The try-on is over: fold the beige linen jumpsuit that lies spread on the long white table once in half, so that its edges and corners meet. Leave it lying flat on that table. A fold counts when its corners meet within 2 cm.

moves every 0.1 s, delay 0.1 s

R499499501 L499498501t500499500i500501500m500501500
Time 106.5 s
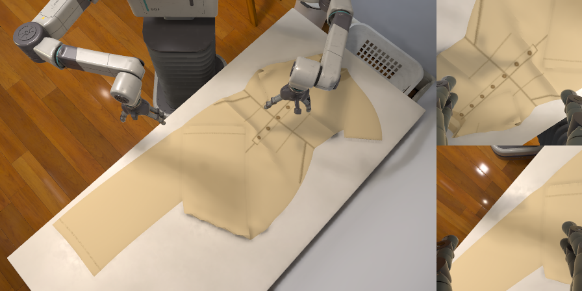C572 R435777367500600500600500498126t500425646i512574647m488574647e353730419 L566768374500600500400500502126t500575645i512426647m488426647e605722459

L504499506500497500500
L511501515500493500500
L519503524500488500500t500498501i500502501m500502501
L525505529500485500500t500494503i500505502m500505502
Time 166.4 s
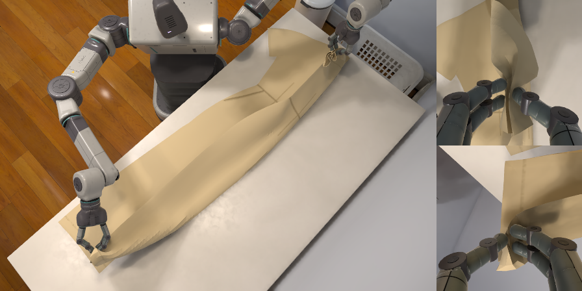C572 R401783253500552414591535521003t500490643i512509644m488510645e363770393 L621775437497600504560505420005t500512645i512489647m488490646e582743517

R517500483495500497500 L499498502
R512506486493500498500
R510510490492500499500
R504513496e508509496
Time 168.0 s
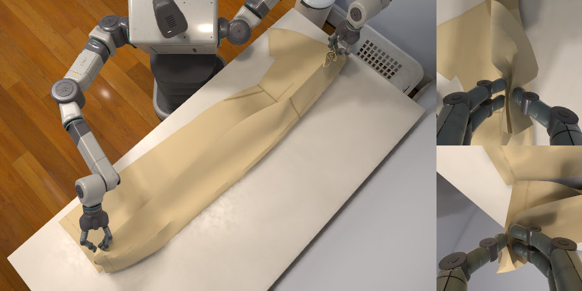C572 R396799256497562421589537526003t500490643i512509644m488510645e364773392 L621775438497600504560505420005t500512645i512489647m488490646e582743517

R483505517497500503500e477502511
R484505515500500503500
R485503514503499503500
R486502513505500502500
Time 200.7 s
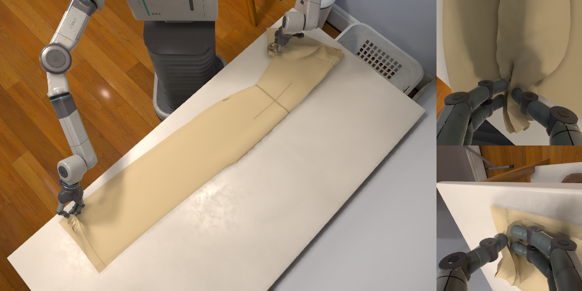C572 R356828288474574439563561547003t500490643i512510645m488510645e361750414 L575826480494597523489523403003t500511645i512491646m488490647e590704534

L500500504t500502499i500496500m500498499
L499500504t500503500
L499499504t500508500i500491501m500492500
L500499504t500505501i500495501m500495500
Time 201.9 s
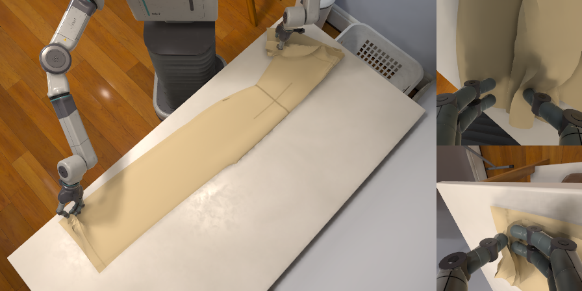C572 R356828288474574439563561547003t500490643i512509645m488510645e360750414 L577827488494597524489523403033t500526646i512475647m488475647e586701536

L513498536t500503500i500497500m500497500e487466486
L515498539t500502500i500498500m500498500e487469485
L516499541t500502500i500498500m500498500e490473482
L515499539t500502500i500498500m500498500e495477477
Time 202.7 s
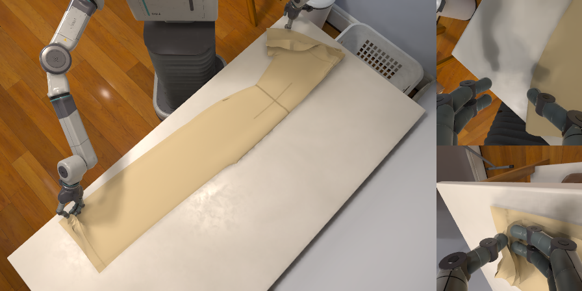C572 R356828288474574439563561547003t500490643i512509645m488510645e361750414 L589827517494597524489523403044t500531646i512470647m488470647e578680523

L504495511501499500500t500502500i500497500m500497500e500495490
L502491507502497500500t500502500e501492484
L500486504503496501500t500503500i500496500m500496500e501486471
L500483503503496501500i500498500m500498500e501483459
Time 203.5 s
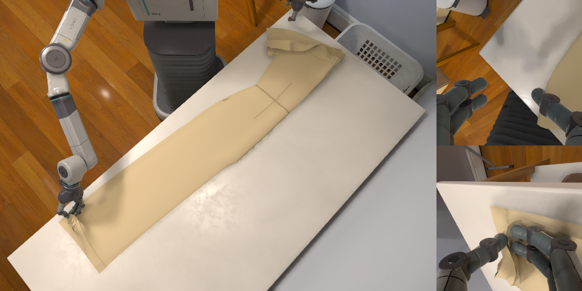C572 R356828288474574439563561547003t500490643i512509644m488510645e361750414 L591819522490595528495528404056t500537646i512464647m488464647e578671503

L500491502501498500500e500496456
L501493506e500498469
Le499499488
L500498502500500499500
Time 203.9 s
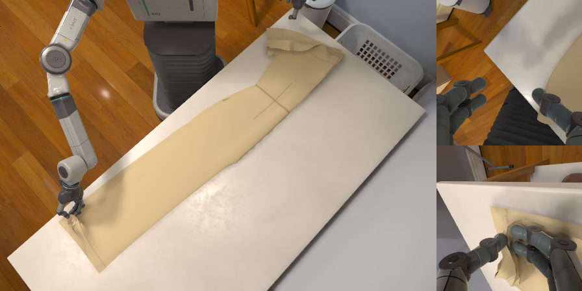C572 R356828288474574439563561547003t500490643i512509644m488510645e361750414 L591816522489595529497529404057t500538646i512463647m488463647e578669487

hold
hold
hold
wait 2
L499499500
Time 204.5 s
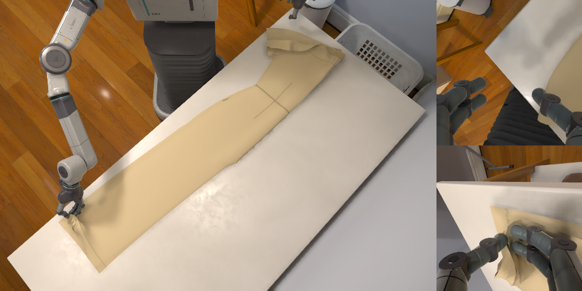C572 R356828288474574439563561547003t500490643i512509644m488510645e361750414 L591816522490595529497529404057t500538646i512463647m488463647e578669487

hold
hold
hold
L511500490501500500500t500498500i500501500m500501500
L522500480502500501500t500495499i500504499m500504499
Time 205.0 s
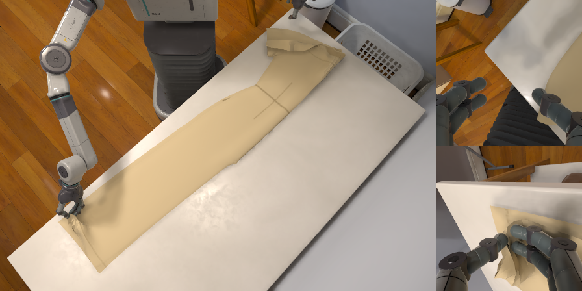C572 R356828288474574439563561547003t500490643i512509644m488510645e361750414 L591816522490595529497529404057t500538646i512463647m488463647e578669487

L522501474503500501500t500499500i500501500m500501500
L516501472503500501500t500494499i500505500m500505500
L511500471502501501500t500498500i500502500m500502500
L505500472502501501500t500495500i500503500m500503500
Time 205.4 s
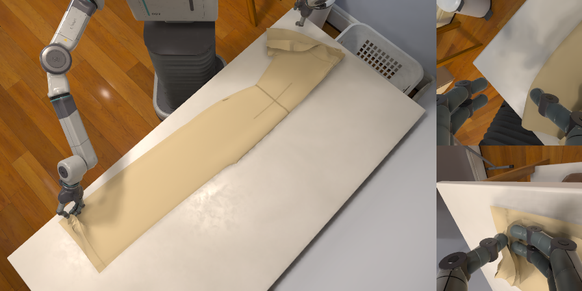C572 R356828288474574439563561547003t500490643i512509644m488510645e361750414 L600817512488594533497533406051t500534645i512466646m488466646e580672473

L497500471501500500500t500488498i500509499m500509499e495500484
L490500471499500499500t500498500i500502500m500502500e496494509
L483499468498500499500t500504501m500499501e498490528
L477499466498500498500i500497501m500497501e500492531
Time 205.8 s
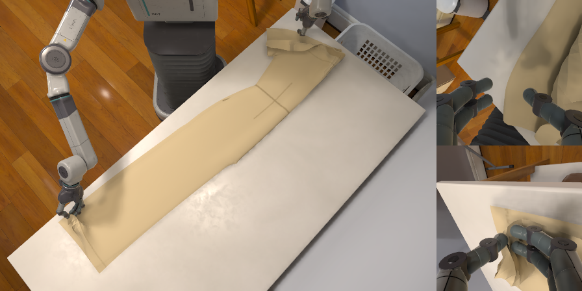C572 R356828288474574439563561547003t500490643i512509644m488510645e360749414 L599817499488593535496535406036t500525644i512472646m488472646e579672469

L473498464e500496522
L471499465499500498500e500498510
L473500470498500498500e501501502
L481503482e504503498
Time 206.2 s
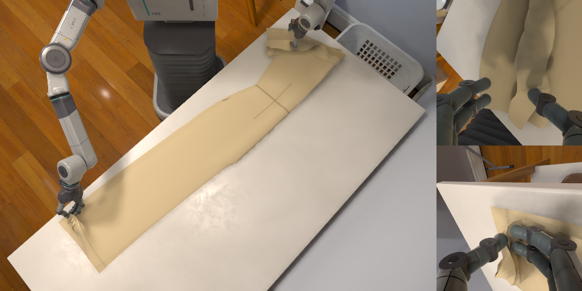C572 R356828288474574439563561547003t500490643i512509644m488510645e360750414 L588817484491594533496533406046t500532646i512469647m488469647e578670478

L491509494499499500500e510509496
L497519500e519518491
L500524502e521522486
L500520503e516519487
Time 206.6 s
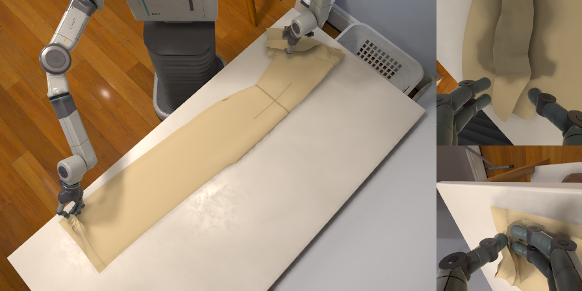C572 R356828288474574439563561547003t500490643i512509644m488510645e360749414 L583822479492595532497531405046t500532646i512469647m488469647e582674476

L500512505e509512492
L502503508e504504499
L502499513e502501503
L503498517e502500507
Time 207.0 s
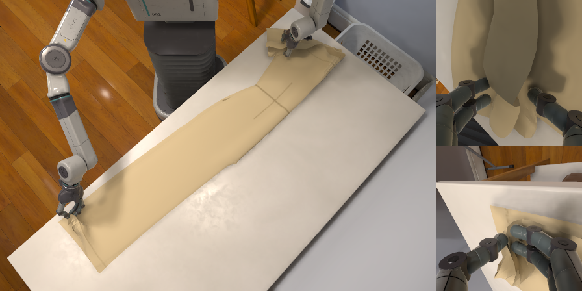C572 R356828288474574439563561547003t500490643i512509644m488510645e360749414 L584828481492595532497531405046t500532646i512469647m488469647e587679474

L504499521e502500509
L506499524e501500511
L506498526e501500513
L507498529e501499515
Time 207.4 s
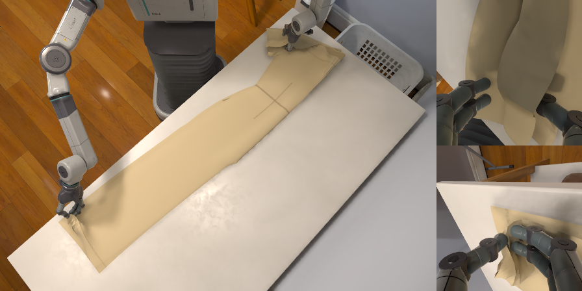C572 R356828288474574439563561547003t500490643i512509644m488510645e360750414 L586828489492595531497531405046t500532646i512469647m488469647e588679478

L507498529e501500516
L507499529e501500516
L507498530e501500517
L507498528
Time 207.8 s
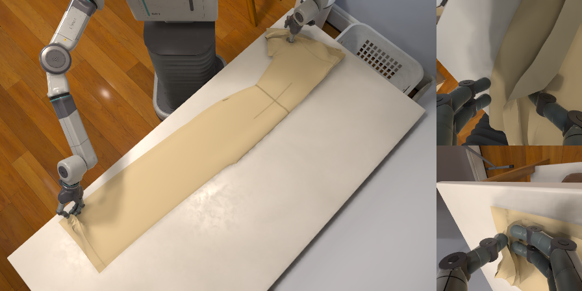C572 R356828288474574439563561547003t500490643i512509644m488510645e360750414 L589828501492595531497531405046t500532646i512469647m488469647e588679486

L507498527
L505498525
L505498522
L504498518
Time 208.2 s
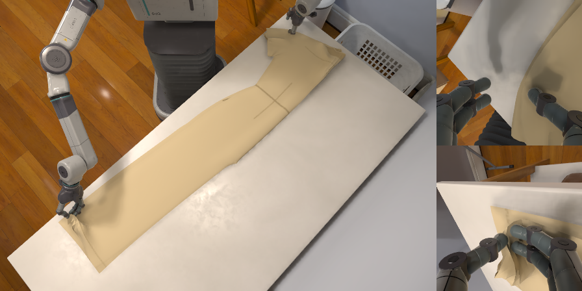C572 R356828288474574439563561547003t500490643i512509644m488510645e361750414 L592828512492595531497531405046t500532646i512469647m488469647e588679494

L503497514
L502495510
L501491507
L500485505
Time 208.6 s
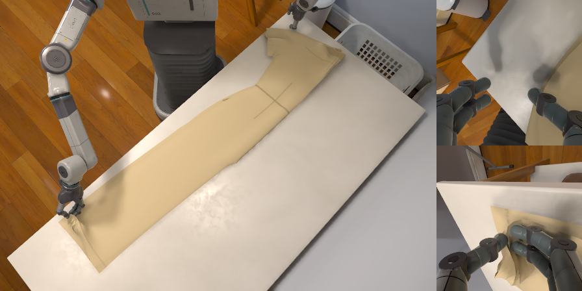C572 R356828288474574439563561547003t500490643i512509644m488510645e361750414 L594827518492595531497531405046t500532646i512469647m488469647e587678499

L500480505
L499481504
L497483501e487486489
L498484500e492487462
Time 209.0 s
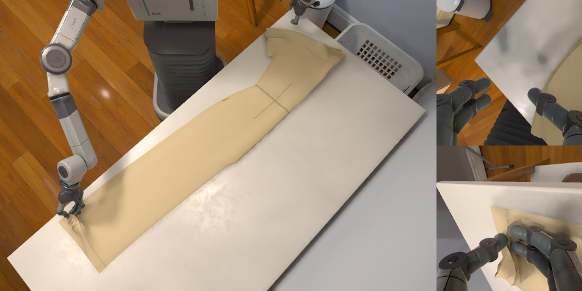C572 R356828288474574439563561547003t500490643i512509644m488510645e361750414 L594821519492595531497531405046t500532646i512469647m488469647e581673503

L501489501e496492461
L502494503e498497480
hold
hold
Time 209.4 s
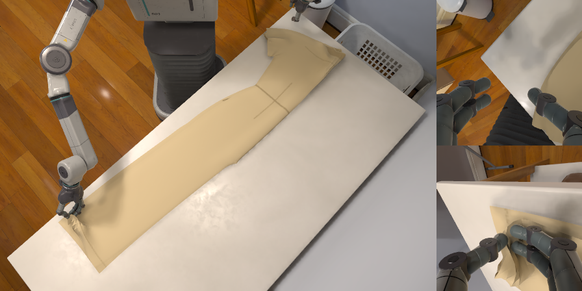C572 R356828287474574439563561547003t500490643i512509644m488510645e361750414 L594816519492594532497532405046t500532646i512469647m488469647e578670492

hold
hold
hold
L494504492500498501500
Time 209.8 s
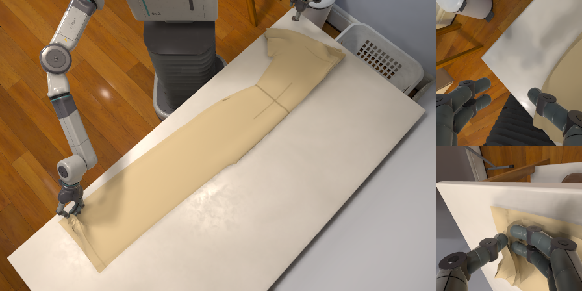C572 R356828288474574439563561547003t500490643i512509644m488510645e361750414 L595816520492595531497531405046t500532646i512469647m488469647e578669492

L488508484499496503500
L482509482499495505500
L477507484499494505500
L467504487498495503500
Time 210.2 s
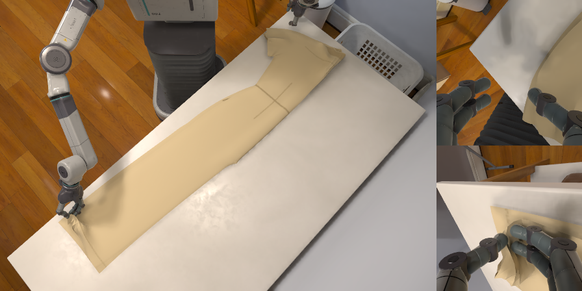C572 R356828288474574439563561547003t500490643i512509644m488510645e361750414 L590819514486594530500531405046t500532646i512469647m488469647e581671489

L459502490498495501500
L462500494498496500500
L467500496498497500500e499499507
L471500496498498501500e499500523
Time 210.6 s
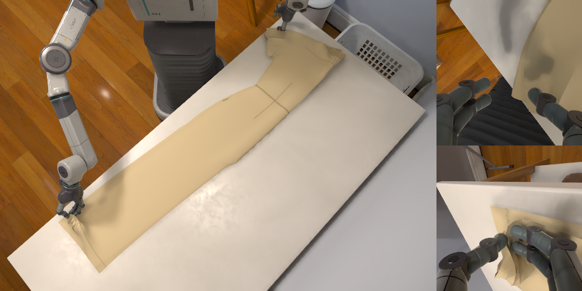C572 R356828288474574439563561547003t500490643i512509644m488510645e360750414 L575821509482595527506529404046t500532646i512469647m488469647e581672487

L475501497498498501500e500503529
L485503500498498500500e503505520
L492505501499498500500e508507506
L497508501
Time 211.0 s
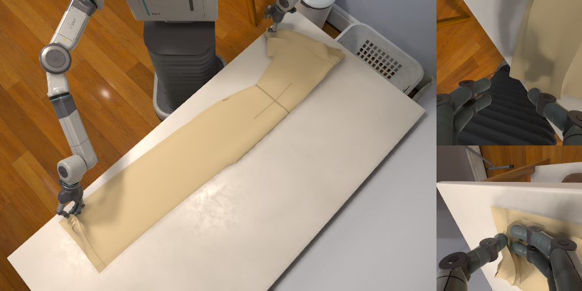C572 R356828288474574439563561547003t500490643i512509644m488510645e360750414 L565822508481595523509525404046t500532646i512469647m488469647e581672497

L499512500
L500515501
L499513501
L499507501
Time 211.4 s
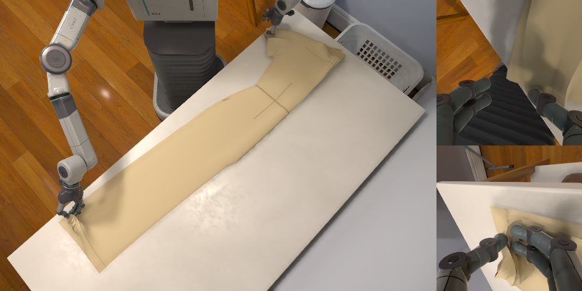C572 R356828288474574439563561547003t500490643i512509644m488510645e361750414 L564827508480595523510526404046t500532646i512469647m488469647e588678494

hold
hold
L503498508
L507499514
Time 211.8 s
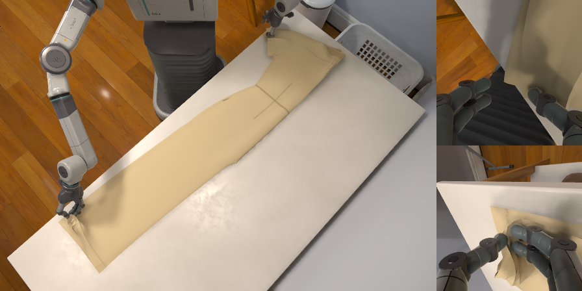C572 R356828288474574439563561547003t500490643i512509644m488510645e361750414 L564829508480595523510525404046t500532646i512469647m488469647e590681492

L508499516
L507499515
L507499513
L506499511
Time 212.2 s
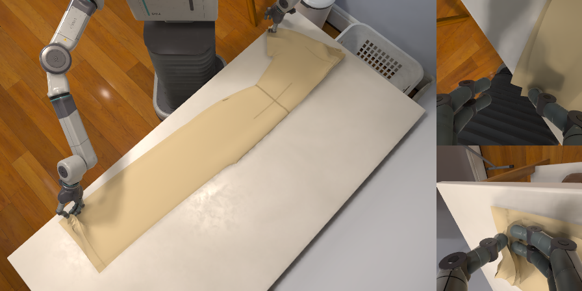C572 R356828288474574439563561547003t500490643i512509644m488510645e361750414 L567829513480595523510525404046t500532646i512469647m488469647e589680500

L504499509
L502498507
L501495504
L500490502
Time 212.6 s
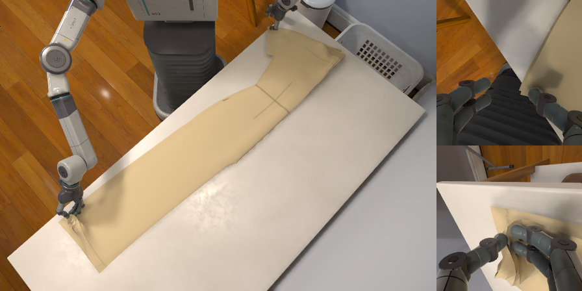C572 R356828288474574439563561547003t500490643i512509644m488510645e361750414 L569829517480595523510525404046t500533646i512469647m488469647e587680505

L499483501
L499478501
L501480501501500501500e482482490
L505486502502500501500e495488467
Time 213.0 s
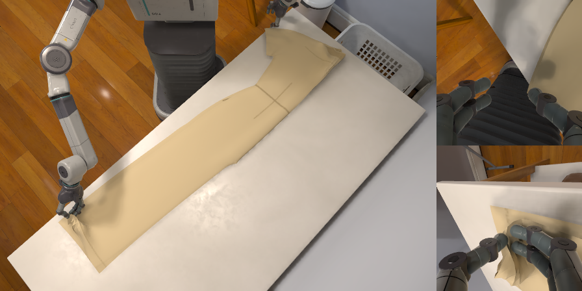C572 R356828288474574439563561547003t500490643i512509644m488510645e361750414 L569823517480595523510525404046t500533646i512469647m488469647e580673508

L513490504503500500500e501492461
L520491506503500500500e501495467
L525493508503501500500e501498480
L526495509503501499500e502501490
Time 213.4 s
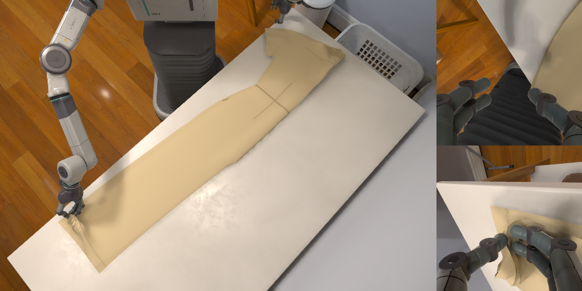C572 R356828288474574439563561547003t500490643i512509644m488510645e361750414 L574818518479594527509530405046t500533646i512469647m488469647e578670495

L517497506e502501496
L506498503e501500498
Le500500498
hold
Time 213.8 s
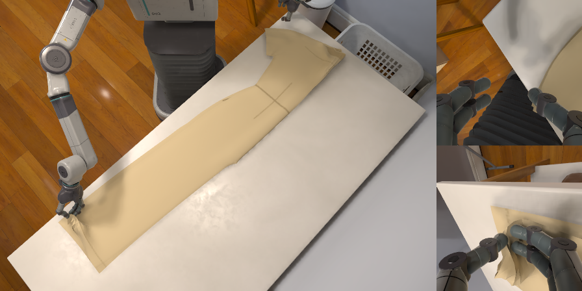C572 R356828288474574439563561547003t500490643i512509644m488510645e361750414 L582817520480593530509532406046t500533646i512469647m488469647e579670493

hold
hold
L511499491500499500500
L523499481501499499500
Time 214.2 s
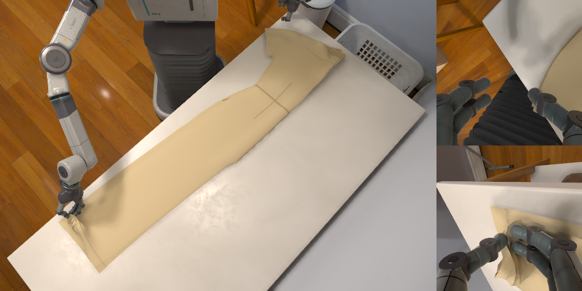C572 R356828288474574439563561547003t500490643i512509644m488510645e361750414 L582817520480593530509532406046t500533646i512469647m488469647e579670493

L528499475
L526500473501499498500
L525500471499499497500
L525499468498499497500
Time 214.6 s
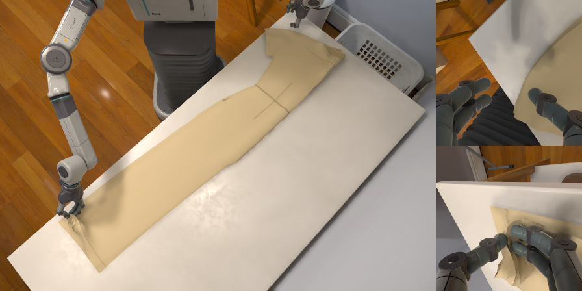C572 R356828288474574439563561547003t500490643i512509644m488510645e361750414 L592817510481593531511533406046t500533646i512469647m488469647e581671487

L525500462496500497500
L524501457494500496500
L523503454492499495500
L523504452492499495500
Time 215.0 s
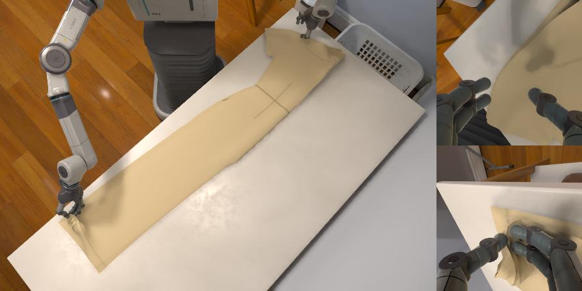C572 R356828288474574439563561547003t500490643i512509644m488510645e361750414 L603818494486595527512528405046t500533646i512469647m488469647e582672483

L520504455492500495500e507507492
L518505460492500495500
L514505468494499495500
L511505474495499496500
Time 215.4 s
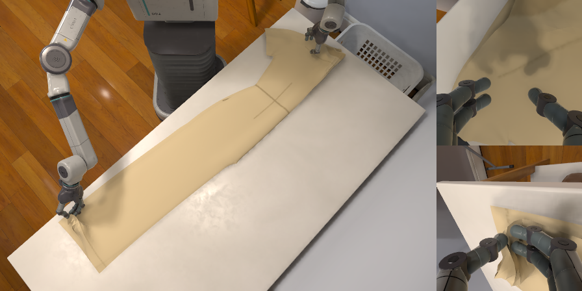C572 R356828288474574439563561547003t500490643i512509644m488510645e361750414 L612821474492598516515517403046t500533646i512469647m488469647e585675482

L510506478495500497500
L508507481495500498500
L507508483496500498500
L506509486497500498500
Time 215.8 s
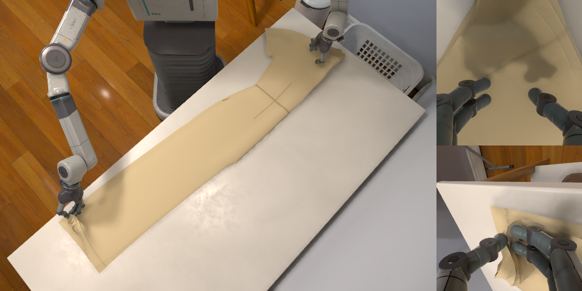C572 R356828288474574439563561547003t500490643i512509644m488510645e361750414 L617824464496600509516510402046t500533646i512469647m488469647e588679481

L504510489496500498500
L502509492496500498500
L500505497
hold
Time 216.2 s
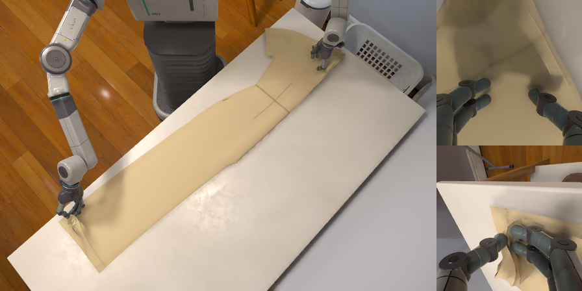C572 R356828288474574439563561547003t500490643i512509644m488510645e361750414 L619829458498600504516504401046t500533646i512469647m488469647e592683481

hold
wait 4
L500498502
hold
hold
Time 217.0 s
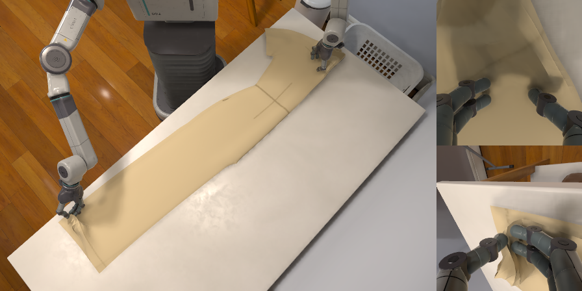C572 R356828288474574439563561547003t500490643i512509644m488510645e361750414 L619829458499600504516504401046t500533646i512469647m488469647e592683481

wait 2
L499500501
L499502501
L499504501
L499504501
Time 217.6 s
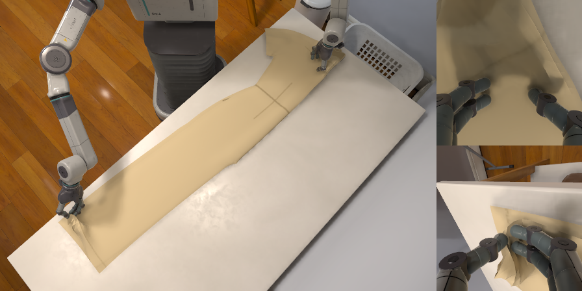C572 R356828288474574439563561547003t500490643i512509644m488510645e361750414 L619830458499600504516504401046t500533646i512469647m488469647e593684481

L499503501
L499501501
hold
L499500501
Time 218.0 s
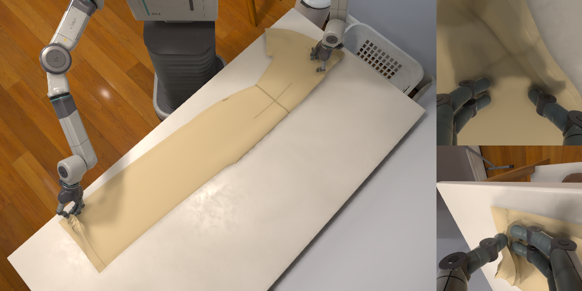C572 R356828288474574439563561547003t500490643i512509644m488510645e361750414 L619831458499600503516503401046t500532646i512469647m488469647e593685481

L500500500
L502500498
L504500496
L506500495i500500499m500499499
L506500494t500502500
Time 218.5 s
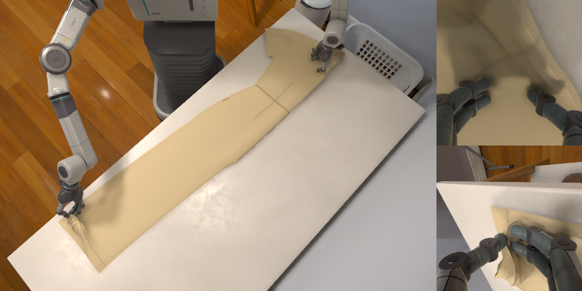C572 R356828288474574439563561547003t500490643i512509644m488510645e361750414 L620831457499600503516503401045t500531645i512469647m488469647e594685480

L507500494t500503500
L506500494
L505500495t500504501i500500501
L503500497t500504501m500501501
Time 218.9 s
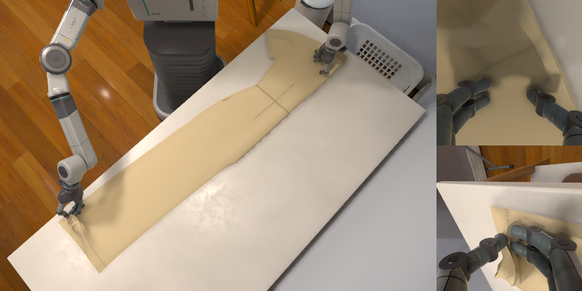C572 R356828288474574439563561547003t500490643i512509644m488510645e361750414 L623832454499600503516504401045t500530645i512469646m488468646e594686479

L502500499
Lt500505501
L500500500500500499500
hold
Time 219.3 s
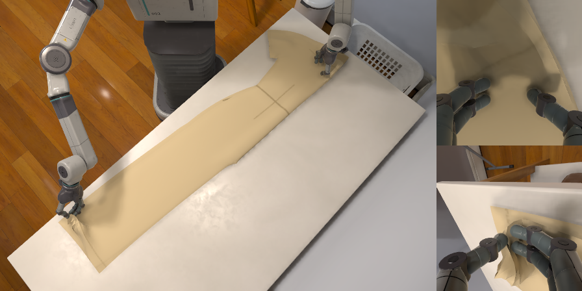C572 R356828288474574439563561547003t500490643i512509644m488510645e361750414 L624832453499600503516504401045t500531645i512469647m488469647e595687479

L500500500t500505502
L500494501500498500500
L500485500500495500500i500500499m500500499
L499479500499492500500
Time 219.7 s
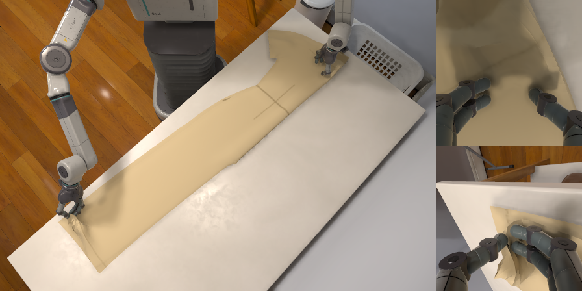C572 R356828288474574439563561547003t500490643i512509644m488510645e361750414 L624830453499600503518503402048t500534646i512469647m488469647e594686479

L499475501499491500500t500499499
L500474500499491500500t500497499i500499500
L502474496499491499500m500500501
L506475489500492499500
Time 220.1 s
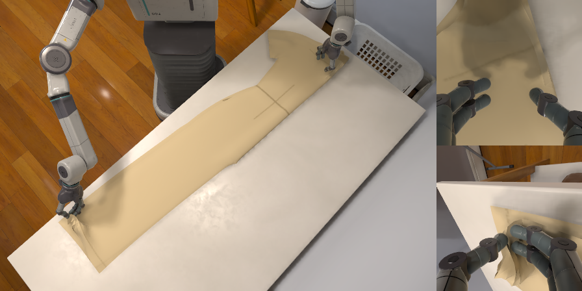C572 R356828288474574439563561547003t500490643i512509644m488510645e361750414 L624821453499600502530502405048t500534646i512469646m488469646e589679480

L509475483500492500500
L513475476499491500500
L515475471499491500500
L519474464499492500500e498501486
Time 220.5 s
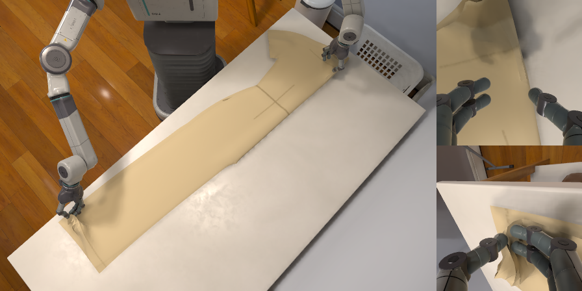C572 R356828288474574439563561547003t500490643i512509644m488510645e361750414 L629811444500600501542501409047t500533646i512469646m488469647e584675477

L521475460499492500500e505507493
L517480469499493500500e508508498
L508489486e505504499
L501495497
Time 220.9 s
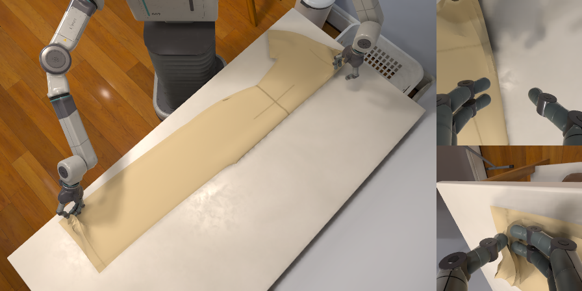C572 R356828288474574439563561547003t500490643i512509644m488510645e360750414 L637802430500600500552500415047t500533646i512469646m488469647e585676474

hold
hold
hold
hold
L500498501
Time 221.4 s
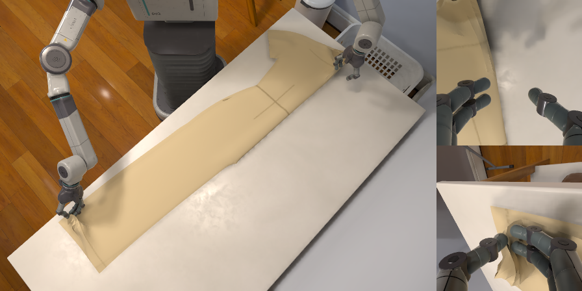C572 R356828288474574439563561547003t500490643i512509644m488510645e361749414 L636802429500600500552500414047t500533646i512469646m488469647e585676474

R499498502e500502498 Le498502498
Re497503498 Le496503498
R499498501e495504498 Le495504498
Re493504498 L499496501e494505498
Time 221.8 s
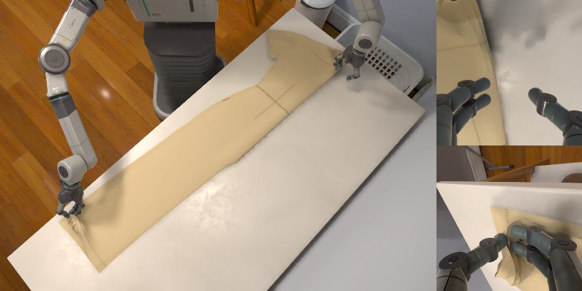C572 R356828288474574439563561547003t500490643i512509644m488510645e359750414 L637802429500600500552500414047t500533646i512469646m488469647e584677474

Re491505498 Le493506498
Re490506498 Le492507498
R498496501e489506498 Le491508498
Re489507498 Le490510498
